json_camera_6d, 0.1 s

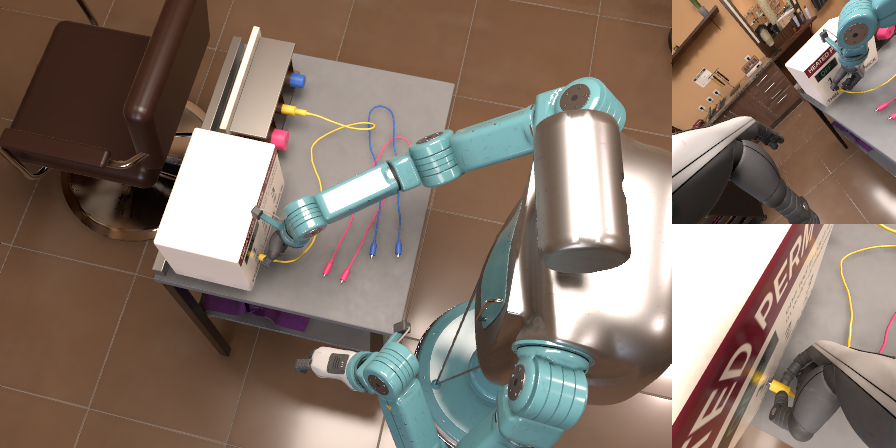R -151 83 1699, -52 73 43, 22 -38 90, 2, tips 17 34 106, 19 56 109, 7 45 62. L 0 267 1429, 6 37 93, 97 20 -14, 96, tips 15 12 123, 21 -106 124, 4 -106 125. Base. Camera 1655, -4 -37 -93
{"right": {"position": [-0.151, 0.083, 1.699], "rotation": [-0.823, -0.567, -0.038, 0.218, -0.377, 0.900], "gripper": 0.002, "thumb": [0.017, 0.034, 0.106], "index": [0.019, 0.056, 0.109], "middle": [0.007, 0.045, 0.062]}, "left": {"position": [0.000, 0.267, 1.429], "rotation": [0.240, -0.905, 0.351, 0.969, 0.202, -0.143], "gripper": 0.096, "thumb": [0.015, 0.012, 0.123], "index": [0.021, -0.106, 0.124], "middle": [0.004, -0.106, 0.125]}, "base": [0.000, 0.000, 0.000]}

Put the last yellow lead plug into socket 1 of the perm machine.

{"right": {"position": [-0.159, 0.080, 1.698], "rotation": [-0.823, -0.567, -0.041, 0.215, -0.377, 0.901], "gripper": 0.000, "thumb": [0.021, 0.052, 0.096], "index": [0.024, 0.035, 0.092], "middle": [0.007, 0.045, 0.062]}, "left": {"position": [0.000, 0.267, 1.429], "rotation": [0.240, -0.905, 0.351, 0.969, 0.202, -0.144], "gripper": 0.096, "thumb": [0.015, 0.012, 0.123], "index": [0.021, -0.106, 0.124], "middle": [0.004, -0.106, 0.125]}, "base": [0.000, 0.000, 0.001]}
